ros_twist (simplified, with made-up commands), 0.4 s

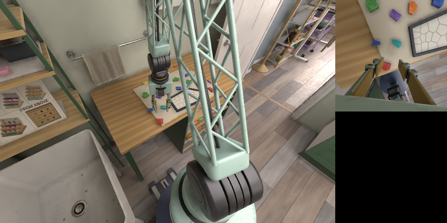R 530 -158 100, 1 -1 -100, -51 -86 1, 59. Base. Camera 41 164 784, 50 -38 -77, -60 -80 0

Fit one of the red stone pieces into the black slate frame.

twist: {linear: {x: -0.054, y: 0.084, z: -0.073}, angular: {x: 0.00, y: 0.00, z: -0.23}}
gripper: {position: 0.059}
cmd_vel: {linear: {x: 0.000, y: 0.000}, angular: {z: 0.000}}
